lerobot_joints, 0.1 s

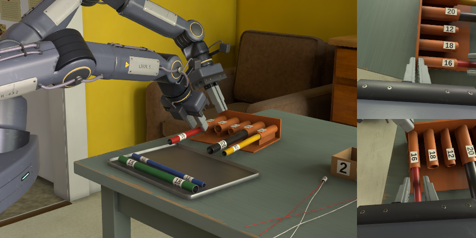R joints -48 97 30 27 -45 38 0, 471 460 822, 27 59 -76, 91 -41 1, 25. L joints 58 42 19 65 2 51 -76, 514 582 840, 45 -19 -87, -40 -92 0, 5. Torso joints 456. Camera 736 -1012 1236, -20 94 -26, 98 21 0
{"right_j1.pos": -47.7, "right_j2.pos": 96.8, "right_j3.pos": 30.3, "right_j4.pos": 26.7, "right_j5.pos": -44.6, "right_j6.pos": 38.1, "right_j7.pos": 0.0, "right_grip.pos": 23, "left_j1.pos": 58.1, "left_j2.pos": 41.9, "left_j3.pos": 19.4, "left_j4.pos": 64.9, "left_j5.pos": 2.0, "left_j6.pos": 50.5, "left_j7.pos": -75.6, "left_grip.pos": 4, "t1.pos": 455.6}

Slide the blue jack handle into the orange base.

{"right_j1.pos": -48.4, "right_j2.pos": 93.1, "right_j3.pos": 27.4, "right_j4.pos": 30.2, "right_j5.pos": -44.9, "right_j6.pos": 40.2, "right_j7.pos": 7.5, "right_grip.pos": 23, "left_j1.pos": 57.9, "left_j2.pos": 42.0, "left_j3.pos": 19.3, "left_j4.pos": 65.0, "left_j5.pos": 1.9, "left_j6.pos": 50.5, "left_j7.pos": -75.5, "left_grip.pos": 0, "t1.pos": 455.5}
